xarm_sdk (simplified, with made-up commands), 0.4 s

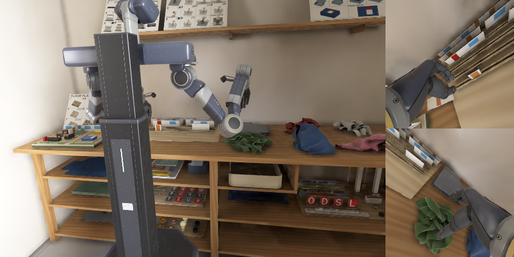R 352 -462 223, 0 0 -100, 100 0 0, 96, tips 15 -12 123, 21 106 124, 4 106 125, -13 107 122, -28 104 102. L 570 167 119, 0 1 -100, -100 1 0, 15, tips 15 -32 125, 24 -62 126, 6 -62 125, -10 -40 66, -21 -39 60. Base. Camera -1003 -441 477, 95 17 -26, 17 -98 -3
right.set_servo_cartesian([351.7, -462.2, 223.0, -179.9, 0.0, 90.0])
right.set_gripper_position(850)
right.move_thumb(15.0, -12.0, 123.1)
right.move_index(21.1, 105.7, 124.2)
right.move_middle(4.0, 106.3, 125.3)
right.move_ring(-12.5, 106.7, 121.6)
right.move_little(-28.1, 104.4, 102.2)
left.set_servo_cartesian([570.4, 166.7, 118.6, -179.9, 0.7, -90.7])
left.set_gripper_position(129)
left.move_thumb(15.0, -32.1, 124.7)
left.move_index(23.7, -61.6, 125.6)
left.move_middle(6.0, -61.7, 125.2)
left.move_ring(-9.7, -40.2, 65.8)
left.move_little(-21.4, -38.8, 59.8)
base.move(0.0, 0.0, 0.0)

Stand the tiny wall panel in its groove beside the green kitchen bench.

right.set_servo_cartesian([351.7, -462.5, 222.7, -179.9, 0.0, 90.0])
left.set_servo_cartesian([589.2, 105.6, 107.8, -180.0, 0.4, -91.5])
left.set_gripper_position(127)
left.move_thumb(15.1, -32.0, 124.7)
left.move_index(23.7, -61.7, 125.6)
left.move_middle(6.0, -61.5, 126.0)
left.move_ring(-9.7, -40.1, 65.8)
left.move_little(-21.2, -38.8, 59.9)
base.move(0.0, 0.1, 0.0)
